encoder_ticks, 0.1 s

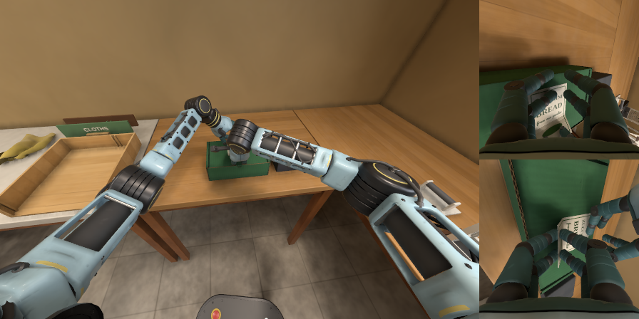R joints 77 10 -80 83 46 -79 62, 586 51 101, 56 12 -82, 81 16 57, 0, tips 19 -5 131, 19 7 131, -19 7 130, -19 -5 130. L joints 64 8 -31 49 56 -76 124, 690 66 102, 33 -53 -78, 16 -79 60, 14, tips 18 15 131, 19 -15 131, -19 -11 130, -19 15 131. Torso joints 625. Base. Head 4 45. Camera 136 7 528, 70 5 -71, 8 -100 0
2928,2158,1135,2996,2575,1154,2751,0,19,-5,131,19,7,131,-19,7,130,-19,-5,130,2776,2136,1699,2607,2690,1181,3458,14,18,15,131,19,-15,131,-19,-11,130,-19,15,131,625,0,0,2048,2099,2559

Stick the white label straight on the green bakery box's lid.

2928,2159,1136,2997,2576,1154,2751,0,19,3,127,19,-9,123,-19,-8,123,-19,7,124,2777,2134,1698,2600,2690,1185,3455,14,19,15,131,19,-16,132,-19,-19,131,-19,14,131,625,0,0,2048,2098,2559
